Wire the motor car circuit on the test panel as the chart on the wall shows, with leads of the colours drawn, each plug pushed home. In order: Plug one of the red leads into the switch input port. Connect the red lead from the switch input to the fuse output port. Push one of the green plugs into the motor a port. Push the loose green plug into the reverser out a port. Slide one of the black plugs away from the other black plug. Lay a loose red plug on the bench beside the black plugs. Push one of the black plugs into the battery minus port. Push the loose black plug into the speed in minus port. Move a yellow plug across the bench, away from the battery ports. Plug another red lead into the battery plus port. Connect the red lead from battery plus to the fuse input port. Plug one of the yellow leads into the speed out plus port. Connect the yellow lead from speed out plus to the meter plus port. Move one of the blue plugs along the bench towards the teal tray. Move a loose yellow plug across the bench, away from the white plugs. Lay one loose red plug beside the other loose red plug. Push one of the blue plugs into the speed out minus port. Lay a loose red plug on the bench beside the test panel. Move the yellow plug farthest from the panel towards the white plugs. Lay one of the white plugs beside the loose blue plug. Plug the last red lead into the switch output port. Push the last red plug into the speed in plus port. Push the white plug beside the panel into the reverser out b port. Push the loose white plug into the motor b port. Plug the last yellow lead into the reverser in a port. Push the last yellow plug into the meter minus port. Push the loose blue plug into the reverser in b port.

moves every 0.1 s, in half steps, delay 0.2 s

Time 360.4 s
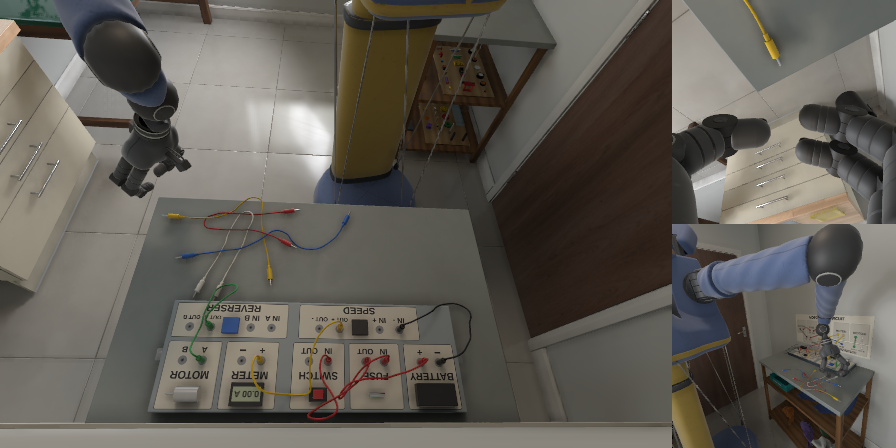C559 R410658372462592506449485415020t500478659i515521660m485521660e382533443

Re498500502
Re498500502
Re498500502
Re498500502
Re498500502
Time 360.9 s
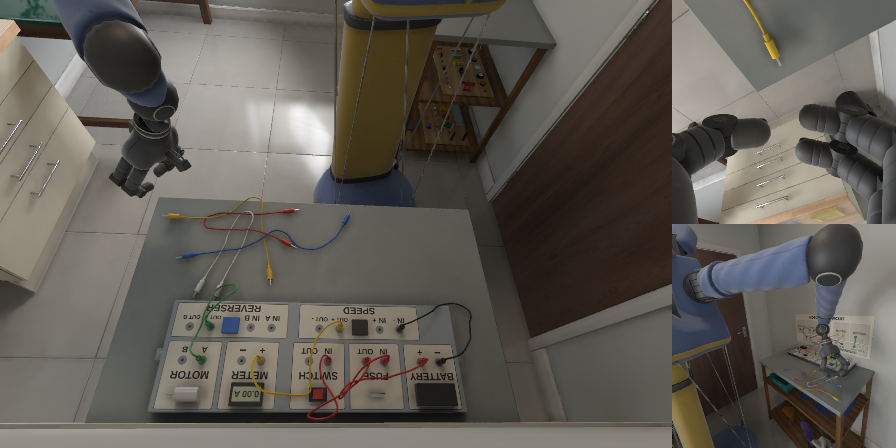C559 R410658372462592506449485415020t500478659i515521660m485521660e382533443

Re498500500
hold
hold
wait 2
R504498502500498500500
R508498501502494498500
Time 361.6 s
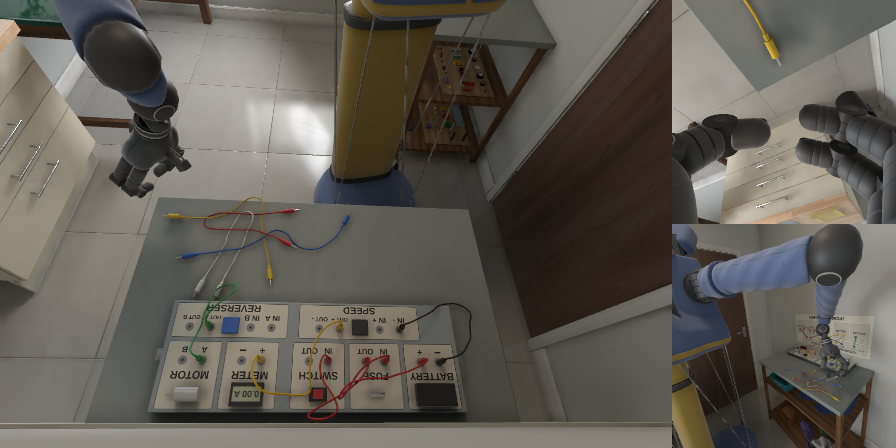C559 R410658372462592506449485415020t500478659i515521660m485521660e382533443

R512500500502490496500
R514500500502488496500
R516500500503484494500
R519502496505482493500
R521502497505478493500
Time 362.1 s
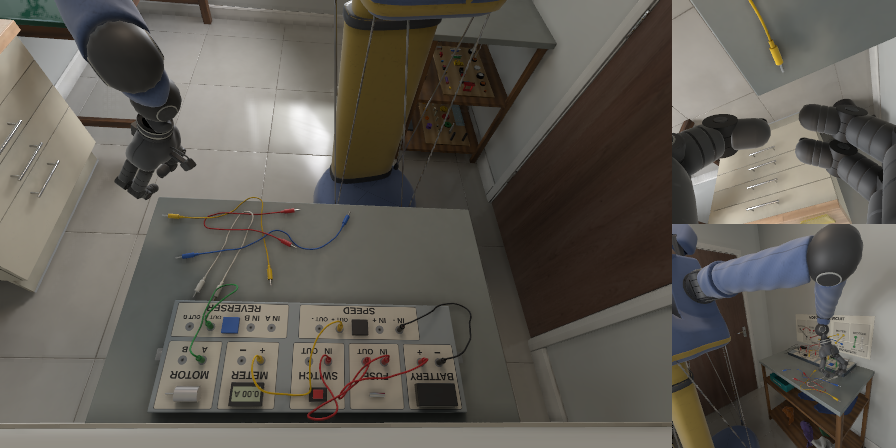C559 R412658372464593505456488411020t500478659i515521660m485521660e382533443

R525502497505476493500
R529504498505474491500
R531504496505470491500
R533504494505466491500
R533502494506464489500
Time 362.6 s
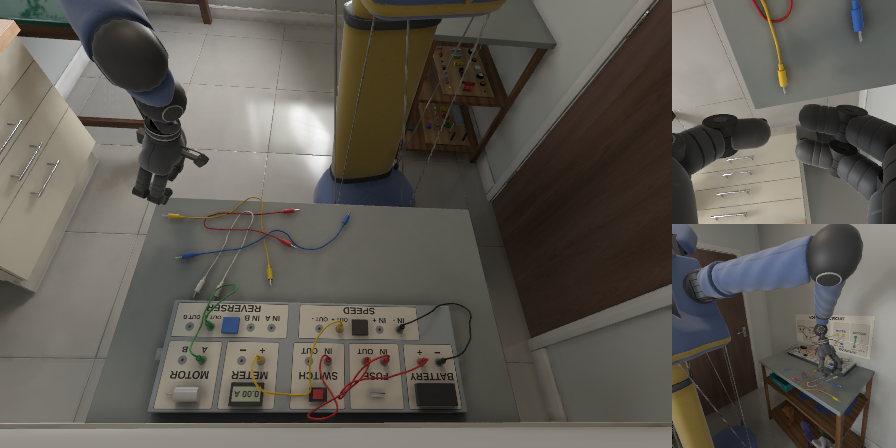C559 R418660370469595503475495403020t500478659i515521660m485521660e382533443

R535502492506462489500
R537502495504460488500
R541502493504460488500
R541502493504458488500
R543500493502454488500
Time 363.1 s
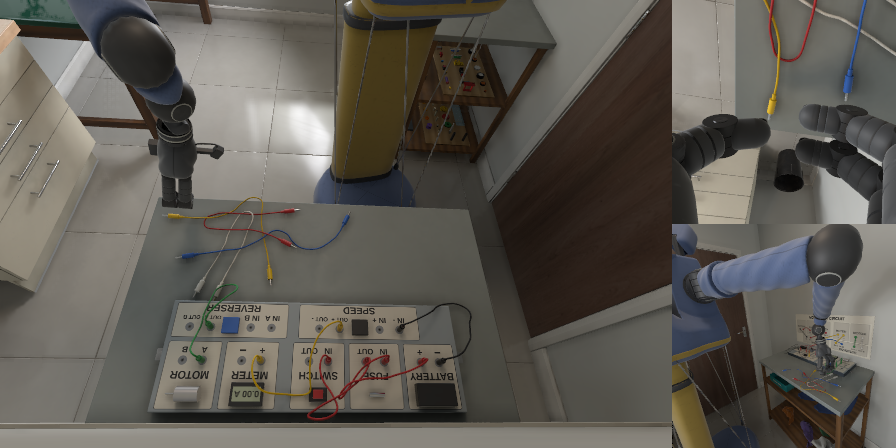C559 R428662368479598498514501401020t500478659i515521660m485521660e382533443

R545500494500452488500
R545498494499452490500
R545498494499452490500
R545496494497452490500
R545494492497452490500
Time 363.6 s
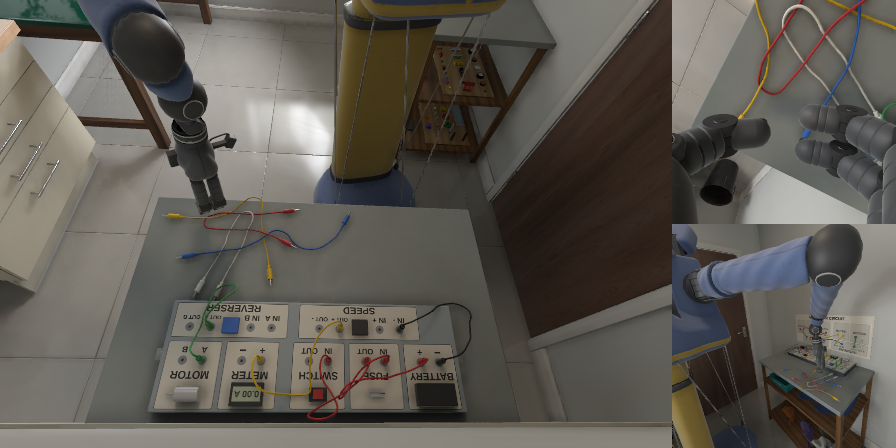C559 R441663365491599493556499417020t500478659i515521660m485521660e382533444

R547494494495450489500
R547494494495450491500
R545492496493452491500
R545490494491452491500
R543490495491454493500
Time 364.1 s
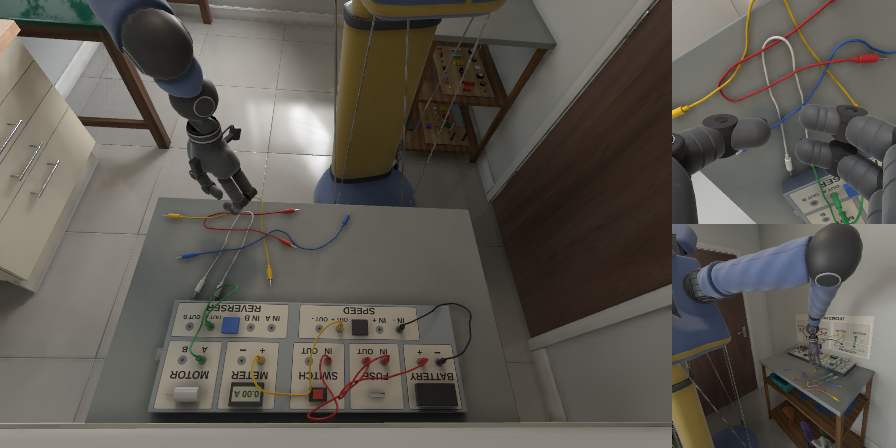C559 R454662362503599488587491452020t500478659i515521660m485521660e382533444

R541490495491456495500
R541488495491456495500
R541488497489458493500
R537488497489460494500
R535488496489462494500
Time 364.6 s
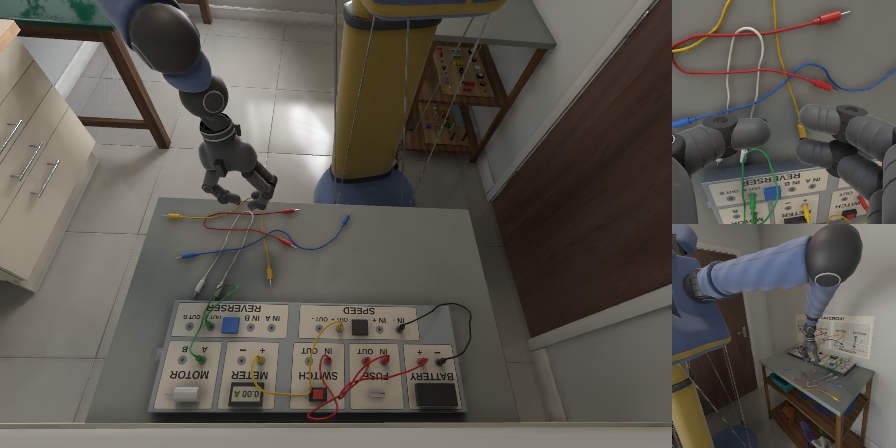C559 R465660360515598484599484495020t500478659i515521660m485521660e382533444

R535488496488466496500
R531486498488468496500
R528486500490470497500
R526488499490474497500
R522490501490478497500
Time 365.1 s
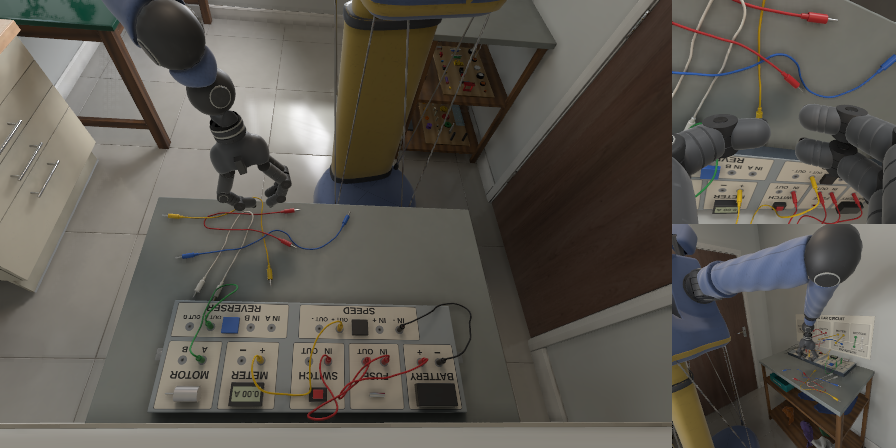C559 R474657359524595481594482530020t500478659i515521660m485521660e381533445

R520492501492480499500
R516492500494482499500
R514492500494486497500
R512492502494490499500
R508494503496492499500
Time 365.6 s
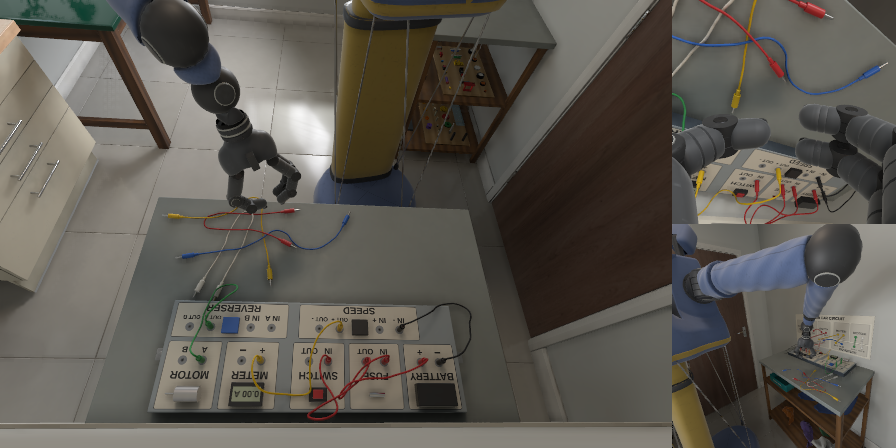C559 R480655358530593479585484549020t500478659i515521660m485521660e381533445

R506496503
hold
hold
hold
hold
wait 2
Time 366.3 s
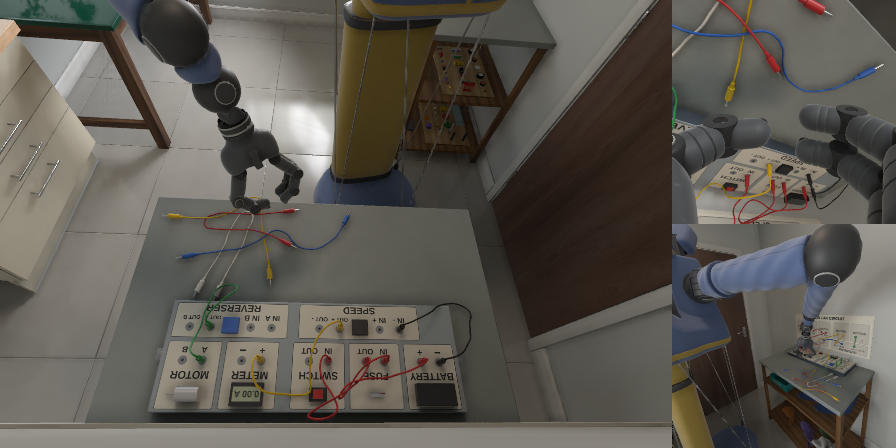C559 R481655358531593479583484554020t500478659i515521660m485521660e381533446

hold
R502528502
R502562502
R502584500
R502596502
R501594504498500500500
R499584504
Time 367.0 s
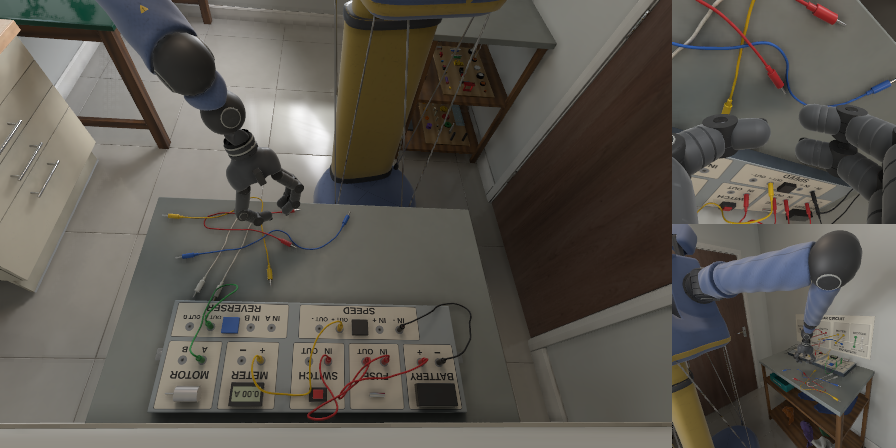C559 R481670358531593479583484554020t500478659i515521660m485521660e383535440

R499568504
R499552504e512512471
R502526502
R502504502
R499498504
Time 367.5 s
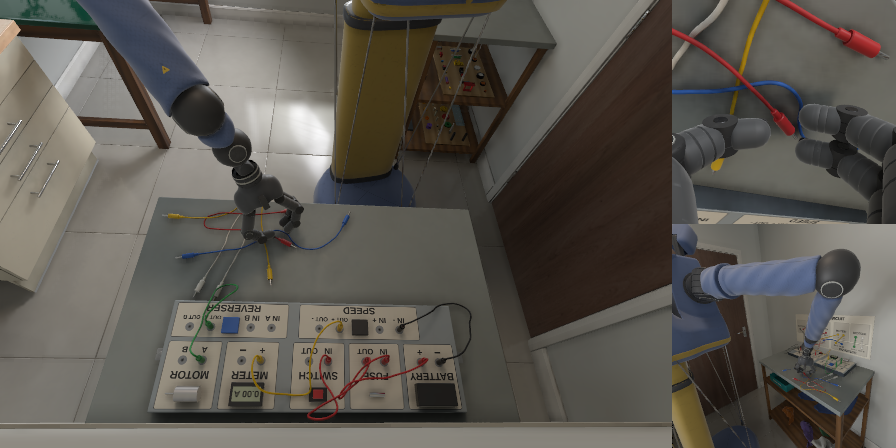C559 R481690358532593479583484554020t500478659i515521660m485521660e387540430

hold
hold
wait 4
R502498498
R504500497
R507502495
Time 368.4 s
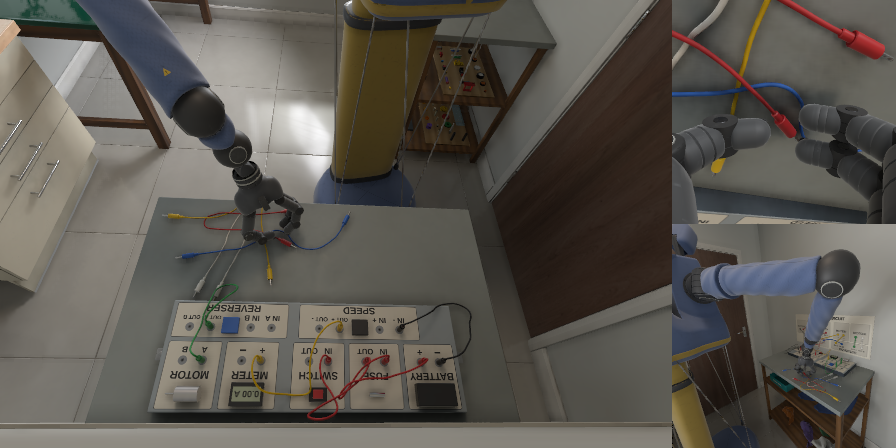C559 R481690358532592479583484554020t500478659i515521660m485521660e387540429

R509502495
R509502495500502500500
R509502495
R509504495
R507504495
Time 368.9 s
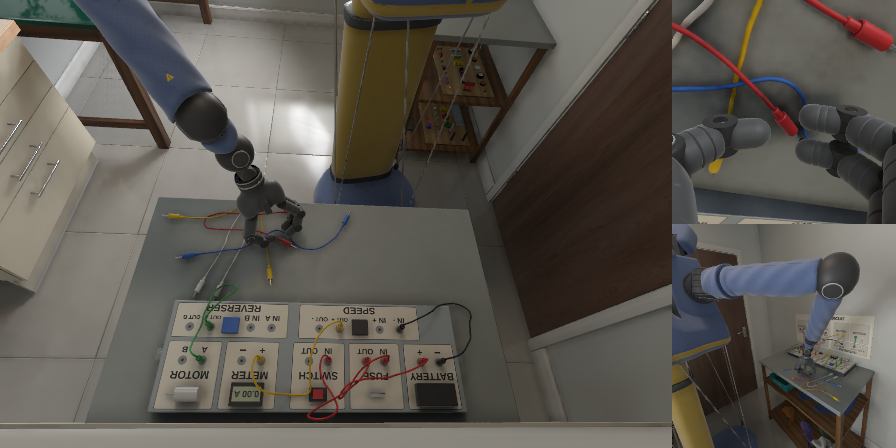C559 R483691356532592479583484553020t500478659i515521660m485521660e389541426

R507502495
R509502495498502500500
R509502495
R507504495
R504506497
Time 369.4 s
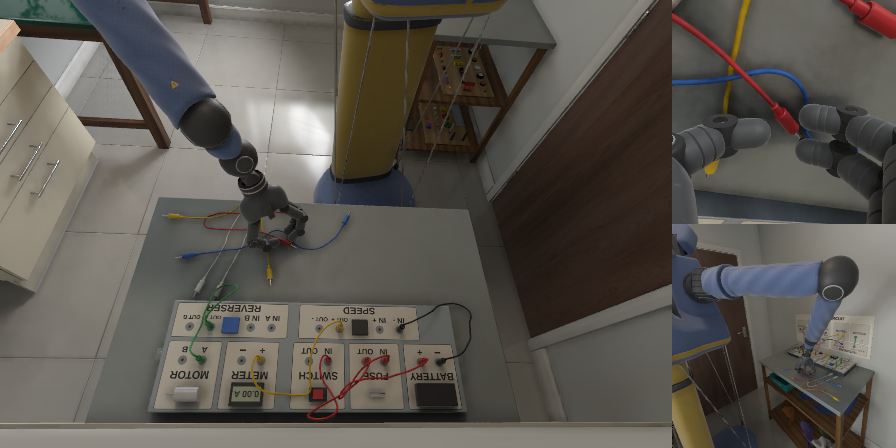C559 R484693354531592478584484552020t500478659i515521660m485521660e390542424

R504506499
R504506501
R504508501
R504508499
R500496502
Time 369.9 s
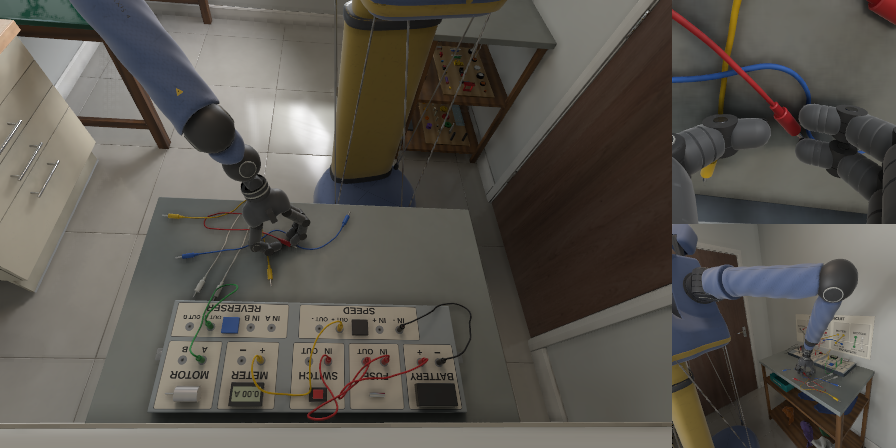C559 R486695353531592478584484552020t500478659i515521660m485521660e391543421

hold
R502498502
hold
hold
Ri500500501
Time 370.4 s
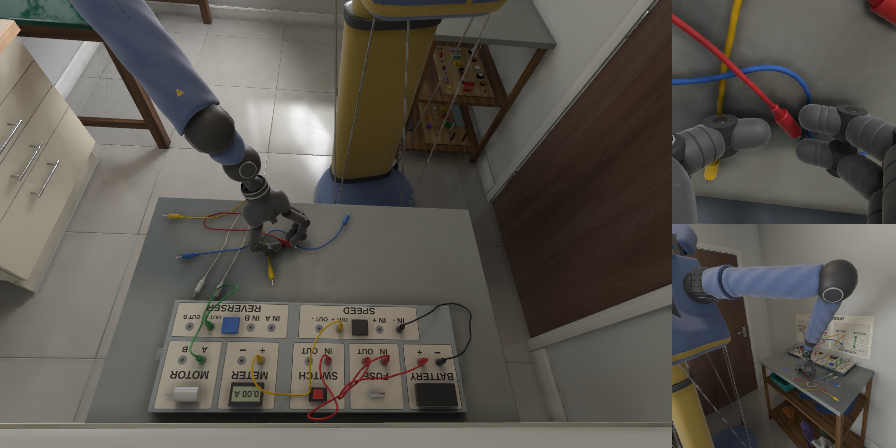C559 R485695353531592478584484552020t500478658i515521660m485521660e391544421

hold
hold
Rt500505500i500495500m500495500
hold
R502500502i500495500m500495500
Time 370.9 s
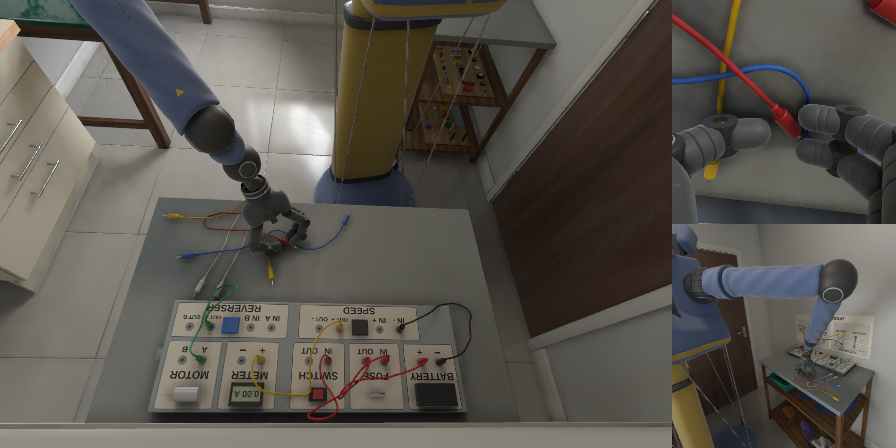C559 R486695353531592478584484552020t500478659i515520660m485521660e391544421

Rt500503500i500495500m500495500
R500500502500500502500t500503500i500499500m500495500
Rt500503500i500501500m500495500
Rt500504500i500501500m500495500
R500500502500500500500t500504500m500495500
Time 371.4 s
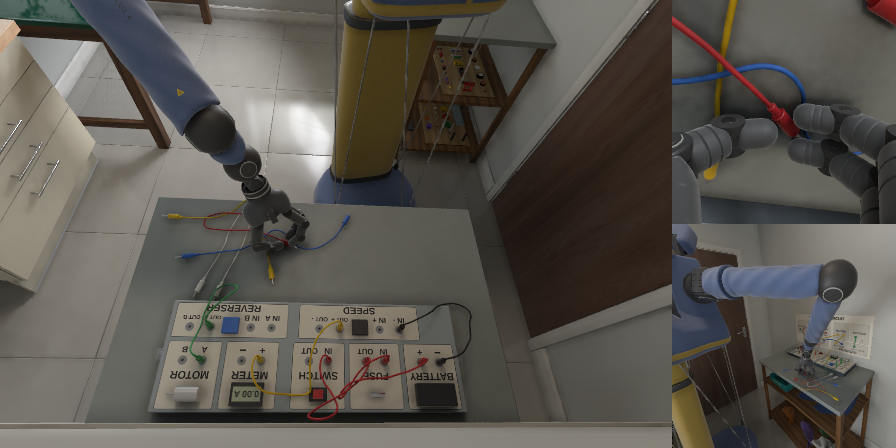C559 R486695353531592478584484552009t500483659i515516660m485514660e391544421

Rt500504500m500495500
R502498502t500504500m500495500
Rt500504500m500495500
Rt500504500m500497500
R502496502t500502498i500497499m500497498
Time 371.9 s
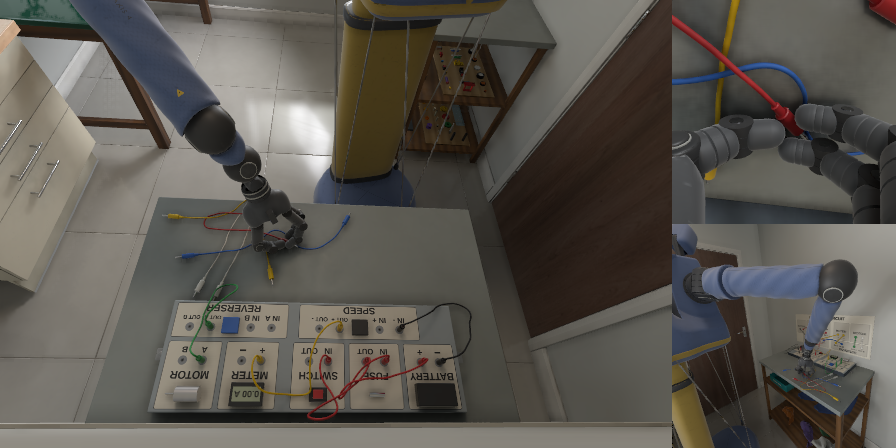C559 R486695353531592478584484552000t500490659i515518660m485506660e392544421

R499490504t500506495i500494498m500494496
R499480504t500509493i500491496m500492494
R498470504
R496464503m500493496
R498458504i500492497
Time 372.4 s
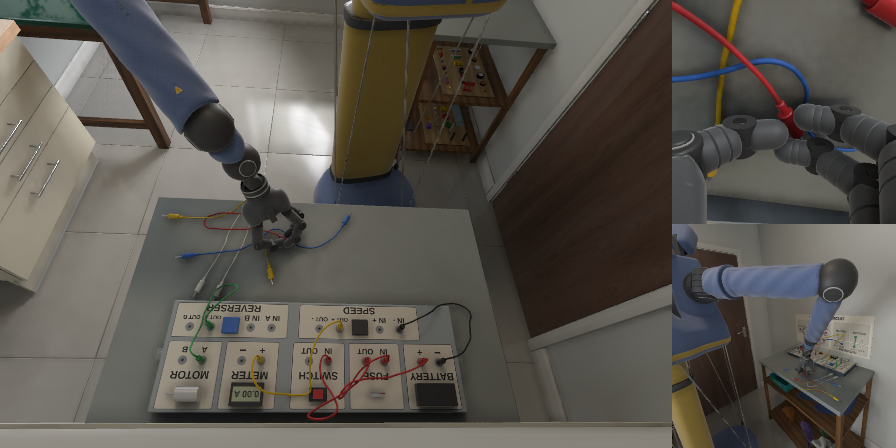C559 R485694353531593478584484552000t500492658i515516660m485503660e391543422

R499460504
R499478504
hold
R502498500
hold
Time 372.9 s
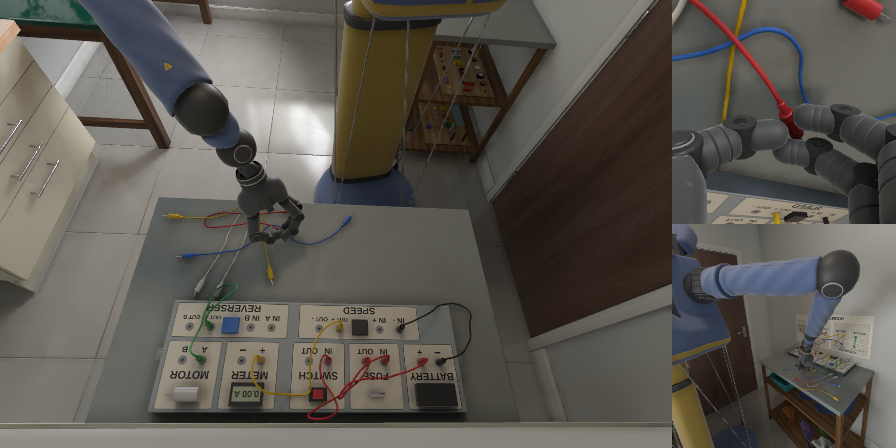C559 R484685354531592478584484552000t500492658i515516660m485502659e388540427

hold
R510496519500492500500
R516496534500482500500
R519496541500470500500
R517498541500462500500
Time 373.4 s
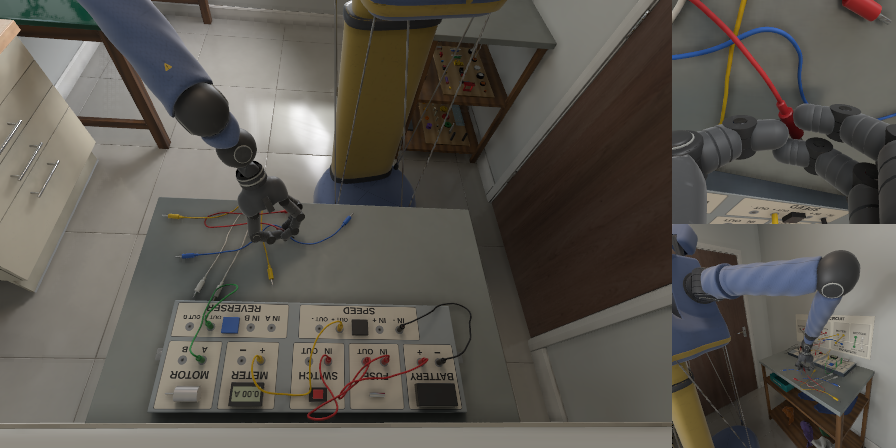C559 R484685354531592478583484553000t500492658i515516660m485502659e388540428

R513502538500458500500
R511506538500456500500
R510514532502460500500e509502479
R507522525502466500500e512500471
R504528515500478500500
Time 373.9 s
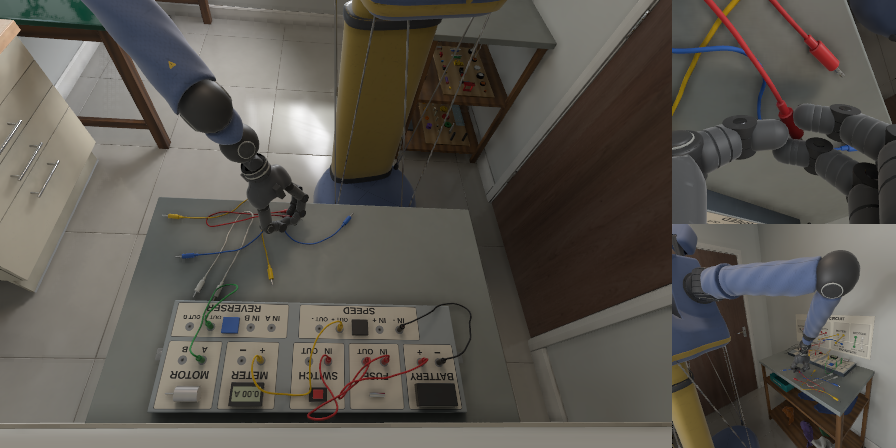C559 R489686366537592490559485580000t500492658i515516660m485502659e388540428

R501530506500490500500
R501518504
hold
hold
hold
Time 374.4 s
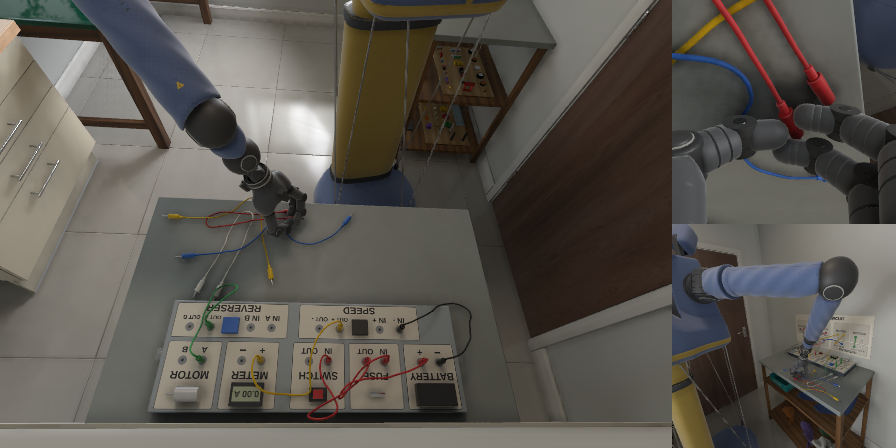C559 R490693369538592498543484589000t500492658i515516660m485502659e391542422

hold
R500500502
R500504502
R502506502
R502506502
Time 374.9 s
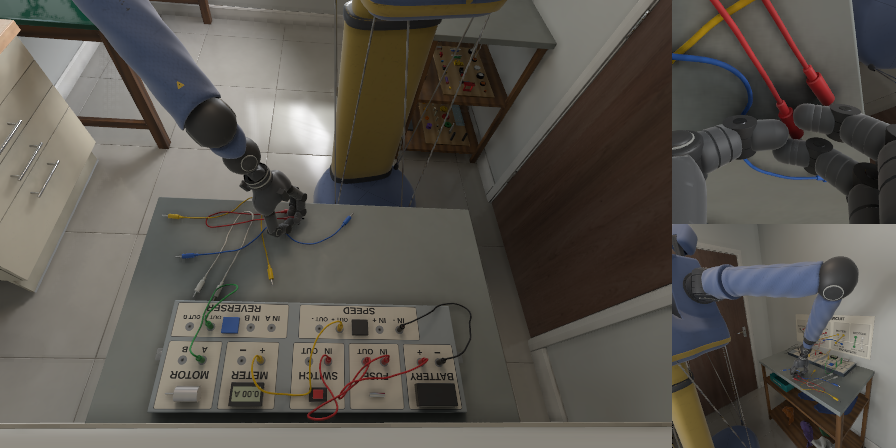C559 R490693369538592498543484589000t500492658i515516660m485502659e391542422

R502506502
R502506502
R502496502
hold
hold
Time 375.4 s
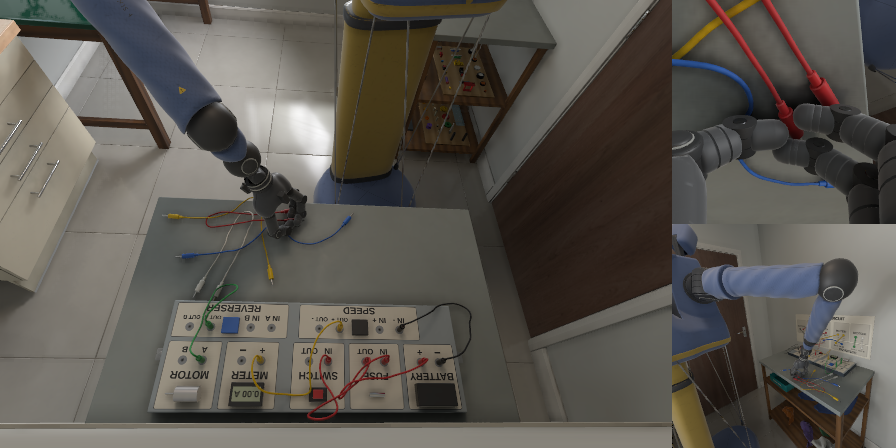C559 R490695369538592498543484589000t500492658i515516660m485502659e392543421

hold
hold
hold
hold
hold
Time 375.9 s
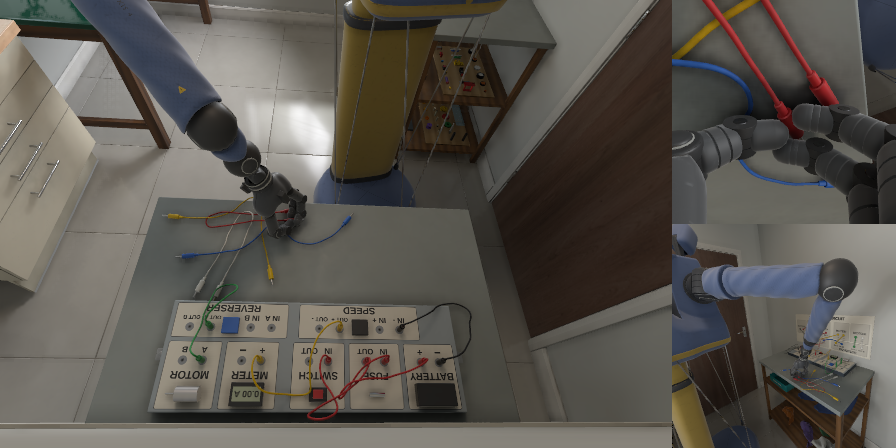C559 R490695369538592498544484589000t500492658i515515660m485502659e391543421

Rt500507496i500494497m500495497
Rt500503498i500497499m500498499
R500496502t500499500i500501500m500501500
Rt500498500i500502500m500502500
Rt500497500i500503500m500503500
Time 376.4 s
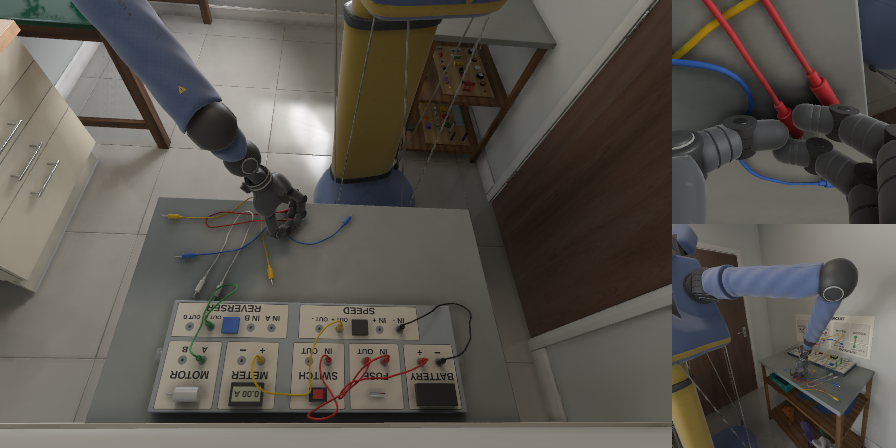C559 R490695369538592498544484589000t500492658i515515660m485502659e391543421

Rt500496500i500504500m500504500
Rt500489502i500510500m500516500
Rt500489500m500516500
Rt500492500i500505500m500512501
hold
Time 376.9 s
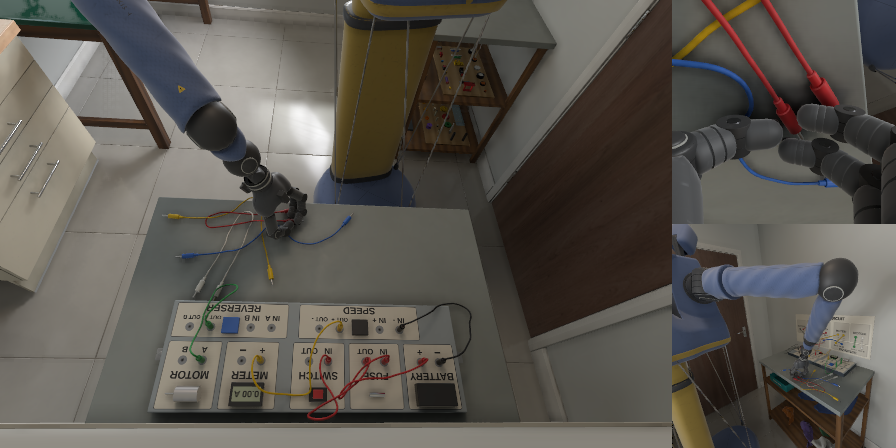C559 R489695369538592498544484589007t500485659i515521660m485509659e391543421

Ri500498500
Ri500496500m500501500
R502496502
R502492502
R502486502
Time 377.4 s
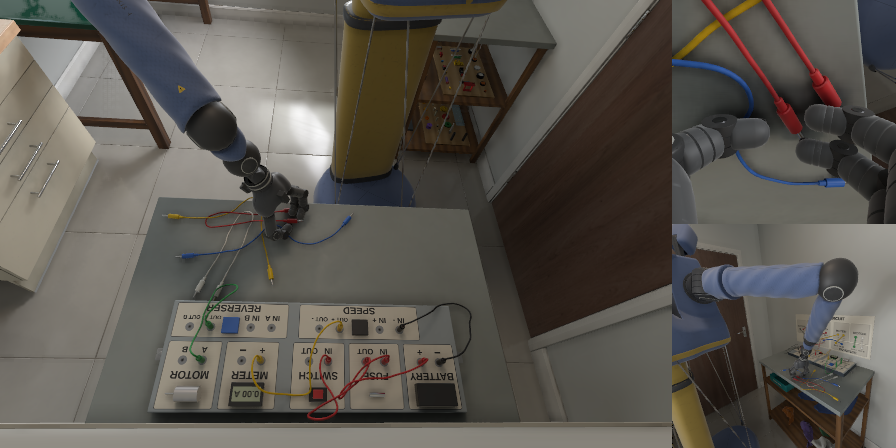C559 R489695369538592498544484589023t500477659i515524660m485521660e391543421

R502476502
R502464502
R502448502
R502434502
R504426502
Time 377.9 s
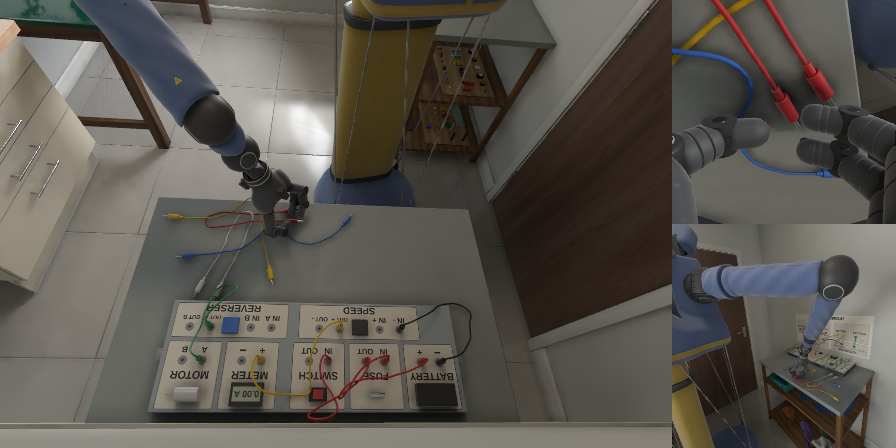C559 R489690369538592497544485589022t500477659i515522660m485521660e390541424

R504424501
R502448500
R502480502
hold
hold
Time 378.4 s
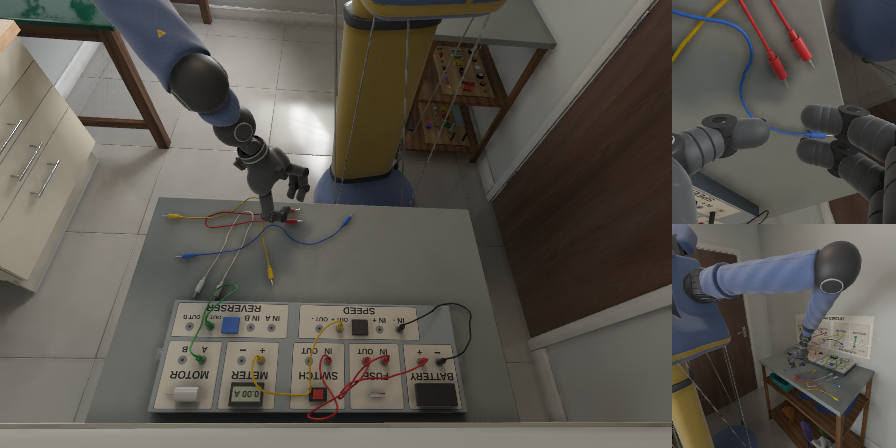C559 R489673369538593497544485589022t500477659i515522660m485521660e386537432

R492468497502502500500m500499500
R483438494502506500500t500502499i500498499m500498499
R473436490509524505500t500501500i500499500m500499500
R467450488517542510500t500503499i500498499m500498499
R462468483518552514500t500500501i500500501m500500501
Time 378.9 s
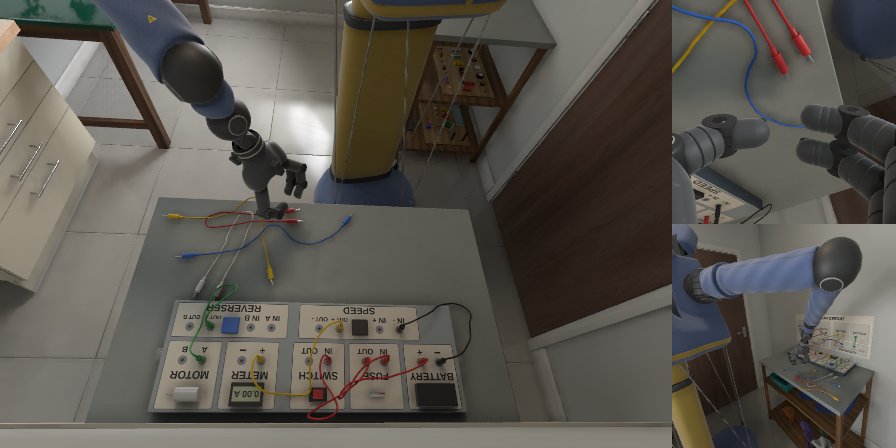C559 R487667368538593497545484588021t500478658i515522660m485521660e384535436

R458478478518556514500
R458486478518558514500i500500501
R458490480516558516500t500499500
R458492482514558516500
R462494483512558516500e505494480
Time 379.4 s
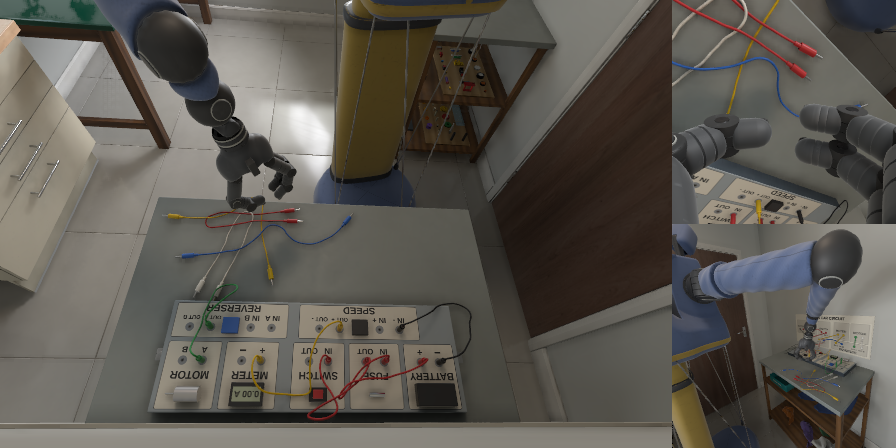C559 R476658363526596497582479553020t500479659i515521660m485520660e384534438

R462496485510560515500e505492480
R462494483508560517500
R464496485506558517500
R464496483504560517500
R464498485502560514500
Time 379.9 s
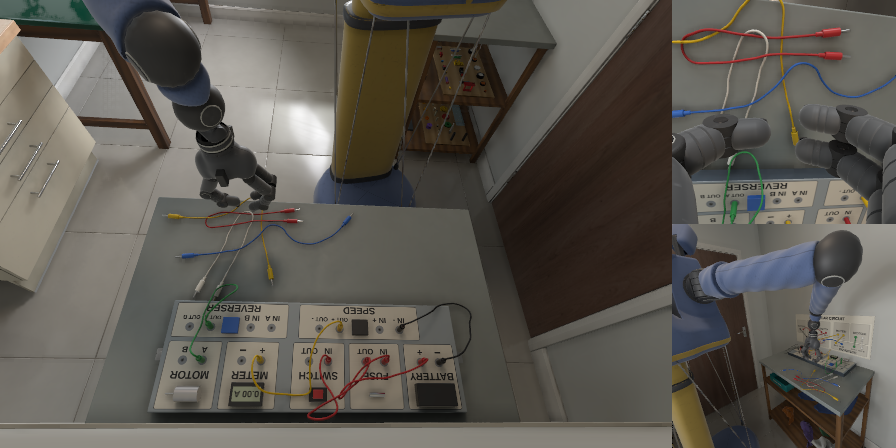C559 R465658358513599498599487503020t500478659i515521660m485520661e385533433

R466498485500558514500
R466498485500560516500
R464500483498560518500
R464502485496560516500e512498473
R464504485494560515500e509496477
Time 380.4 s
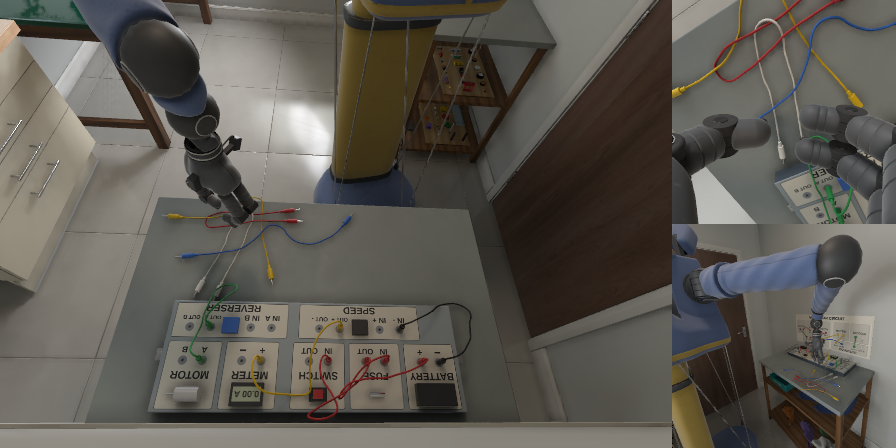C559 R453658353497600498582502443020t500478659i515521660m485520661e387533428

R464506483492560517500e509500475
R464510485490558517500e511506475
R464516485488558517500e514504472
R467522488486558516500
R471530488484558516500
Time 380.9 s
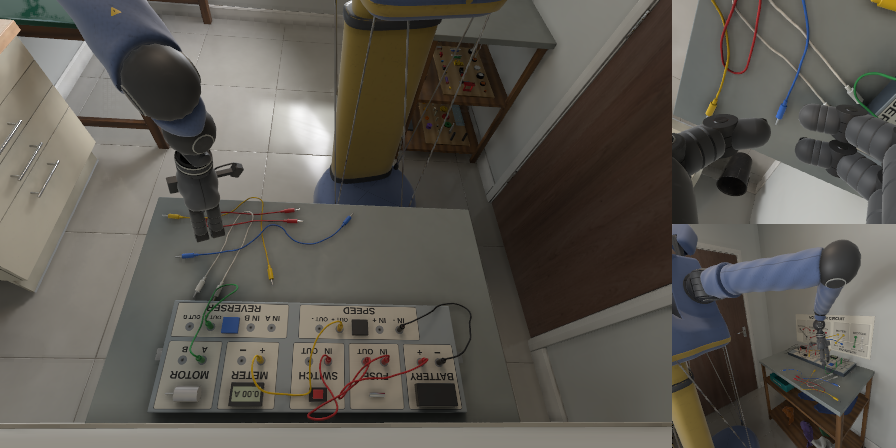C559 R441660347481598498537505407020t500478659i515521660m485520661e390533422

R477540493484556516500
R485548494482554516500
R490556497480550514500
R492566499485534510500e525522461
R492570499491518505500e524526467
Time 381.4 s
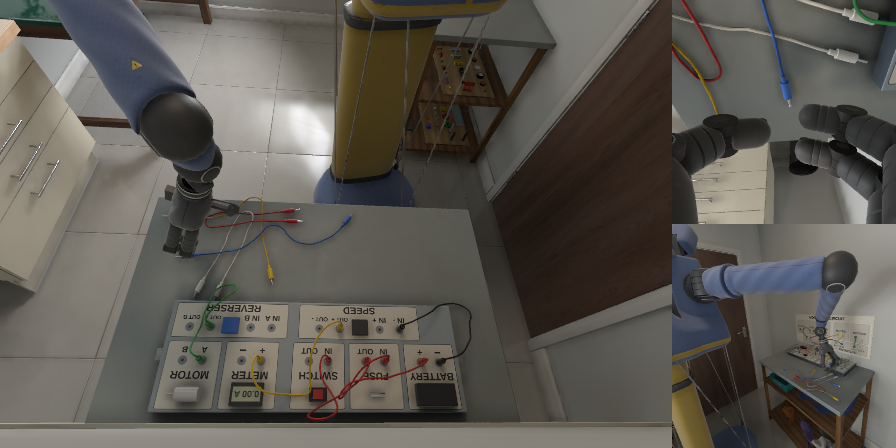C559 R434669344468595499488495401020t500478659i515521660m485520661e396536412

R496562499e519530478
R498552504e514524486
R500526502498500500500
R502504502
hold
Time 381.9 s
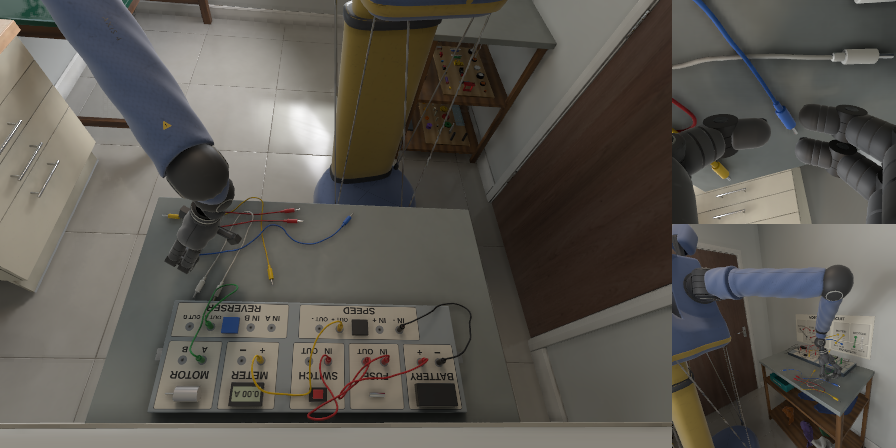C559 R431689343462593499466485407020t500478659i515521660m485520661e401543404

hold
hold
hold
R500498502
R496502503500502500500
R493504505
